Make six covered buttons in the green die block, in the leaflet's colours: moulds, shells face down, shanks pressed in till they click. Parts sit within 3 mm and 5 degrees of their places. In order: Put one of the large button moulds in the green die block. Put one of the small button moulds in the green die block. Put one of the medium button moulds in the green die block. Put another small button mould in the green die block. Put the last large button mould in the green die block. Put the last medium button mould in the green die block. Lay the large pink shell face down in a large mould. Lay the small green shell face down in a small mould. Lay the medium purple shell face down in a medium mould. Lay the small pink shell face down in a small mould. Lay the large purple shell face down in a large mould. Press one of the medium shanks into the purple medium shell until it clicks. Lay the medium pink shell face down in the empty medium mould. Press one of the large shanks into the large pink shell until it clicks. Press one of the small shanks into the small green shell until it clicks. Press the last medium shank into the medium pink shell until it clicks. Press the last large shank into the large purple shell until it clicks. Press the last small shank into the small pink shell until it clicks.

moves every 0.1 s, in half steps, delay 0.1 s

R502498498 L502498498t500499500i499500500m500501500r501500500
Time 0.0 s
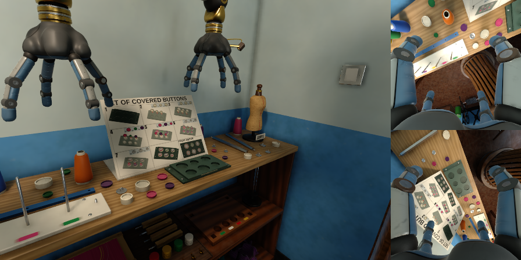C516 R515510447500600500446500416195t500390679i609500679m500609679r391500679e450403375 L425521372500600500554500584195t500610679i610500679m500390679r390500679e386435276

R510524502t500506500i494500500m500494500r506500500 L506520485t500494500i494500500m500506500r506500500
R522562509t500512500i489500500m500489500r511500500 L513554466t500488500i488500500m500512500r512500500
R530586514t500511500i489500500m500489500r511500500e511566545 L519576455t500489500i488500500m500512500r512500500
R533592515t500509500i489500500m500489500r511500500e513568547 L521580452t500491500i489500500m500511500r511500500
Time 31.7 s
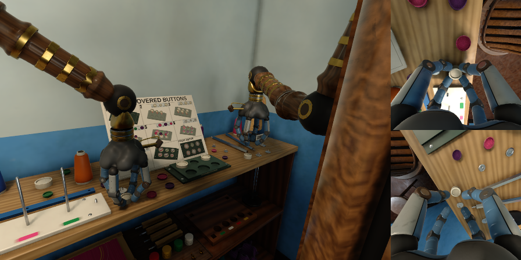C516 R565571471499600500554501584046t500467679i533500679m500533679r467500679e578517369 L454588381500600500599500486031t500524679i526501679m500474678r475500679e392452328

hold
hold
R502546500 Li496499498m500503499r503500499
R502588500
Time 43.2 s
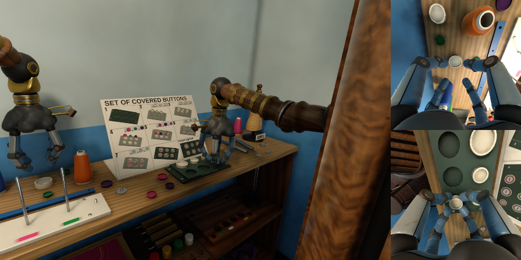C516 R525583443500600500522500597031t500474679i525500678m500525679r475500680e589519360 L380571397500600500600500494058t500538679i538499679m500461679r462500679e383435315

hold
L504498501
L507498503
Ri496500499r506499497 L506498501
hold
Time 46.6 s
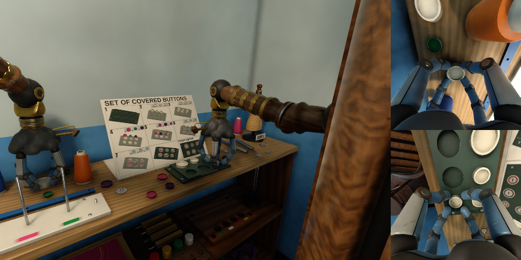C516 R525585443500600500522500597043t500468679i531500679m500531679r469500679e589519360 L380588398500600500600500494043t500531679i531500679m500468679r469500680e388448319

R505476505t500503499i496500498m500495498r504500498 L506474497
R511464535r504500498 L519462491
R519460570t500499500i500500501m499500500r500500501e422488522 L532452483500496500500
R524468589t500501500i499500500m500499500r501500500 L547440475500494500500
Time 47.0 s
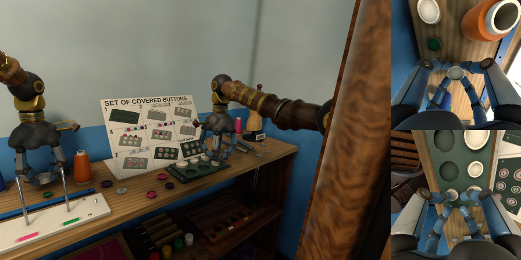C516 R527579449500600501522500597036t500471678i528500677m500527677r473500677e586519361 L383582396500600500600500494043t500531679i531500679m500468679r469500680e386444317

R522478594t500501500r501500500 L558432471500494500500
R527480597t500501500i498500499 L568430470500492500500e483456468
R527478599m500498500 L577432472500492498500e488464474
R525476599t500500501i501500501m500502501r498500501 L586444483498494498500e493472491
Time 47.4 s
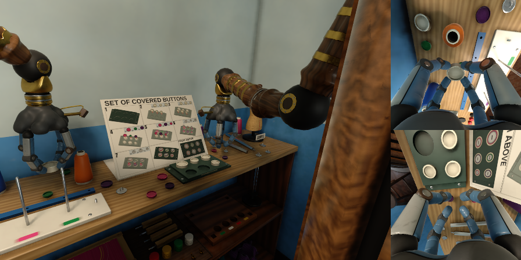C516 R531574470499600499522501597035t500472678i527500678m500526677r474500678e567514370 L396567390499600501600501500043t500531679i531500679m500468679r469500680e382433309

R521476598t500501500i499500500m500499500r501500500 L594458496498494498500e500490512
R518480594r502500500 L601480511
R513482585t500500501i501500501m500502501r499500501 L601496525500498500500
R508488551t500500501 L600508533500498500500
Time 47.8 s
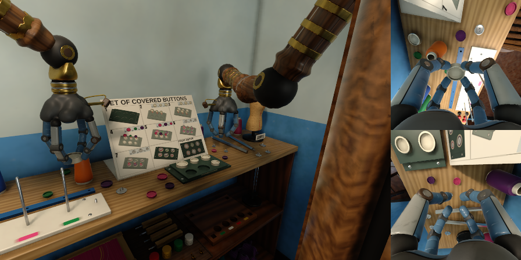C516 R535569491500600499522501597034t500472678i527500678m500526678r474500678e554505387 L416560390500600500600500503043t500531679i531500679m500468679r469500680e381430310

R504494516 L598512536
L597512538500498498500
L597514538e532546568
L595516540e537548569
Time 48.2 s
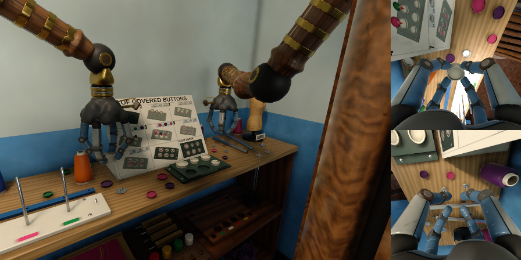C516 R536568496500600500522500597036t500472679i528500679m500528679r472500679e552502392 L437563399500600500600500505043t500531679i531500679m500468679r469500680e386437324

L595516542e541546571
L594516545
L593516543
L595516540
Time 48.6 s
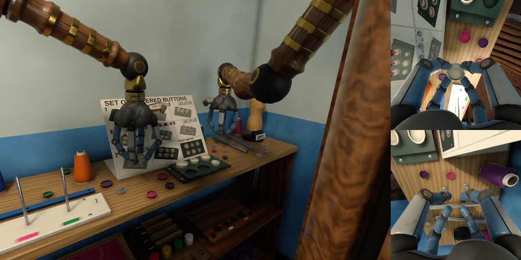C516 R536568496500600500522500597036t500472679i528500679m500528679r472500679e552503392 L458567409500600500600500505043t500531679i531500679m500468679r469500680e394447339

L595514540
L593514543502498500500e562538563
L593514543e566538561
L593516541e570534562
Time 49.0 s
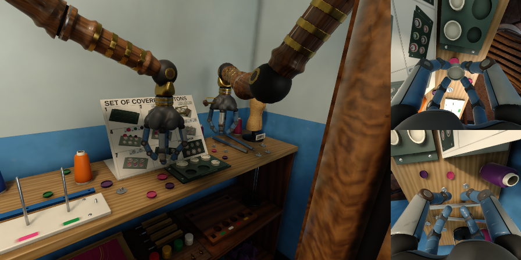C516 R536568496500600500522500597036t500472679i528500679m500528679r472500679e552503392 L479571418500600500600500506043t500531679i531500679m500468679r469500680e407454354

L593514541e574530562
L593514541502498500500e575526557
L591514541e579524555
R502498498 L587512540e578522549
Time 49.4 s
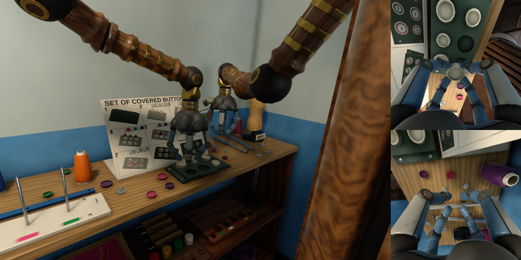C516 R536569496500600500522500597036t500472679i528500679m500528679r472500679e552503392 L500575428500600499600500507043t500531679i531500679m500468679r469500680e423461368

L578514535502500500500e573520542
L547520519e550518523
L515526504
L498522498
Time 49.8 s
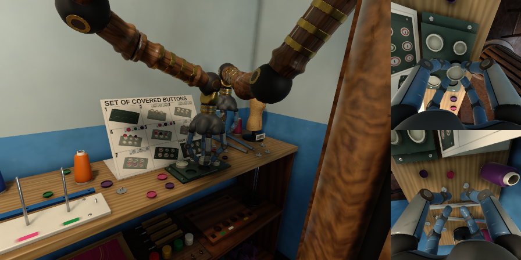C516 R536569496500600500522500597036t500472679i528500679m500528679r472500679e552503392 L513579434500600499600500507043t500531679i531500679m500468679r469500680e438465376

L495512497
hold
L500500498
hold
